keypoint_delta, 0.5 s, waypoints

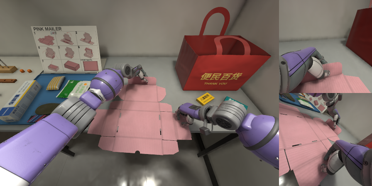R 205 490 250, -4 100 -3, -47 0 88, 5, tips 16 32 121, 17 61 122, 6 44 71, -10 40 63. L 44 468 528, 59 81 -1, -2 0 -100, 4, tips 15 -35 124, 21 -55 126, 4 -53 125, -12 -52 122. Base. Head 0 49. Camera 1265, 0 75 66, 100 0 0

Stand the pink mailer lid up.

R500507500524499454476500543t498464502i497534502m500500501r500500503 L500500500501501505501501496t501488496i500510497m500505498r500505500 B500500500
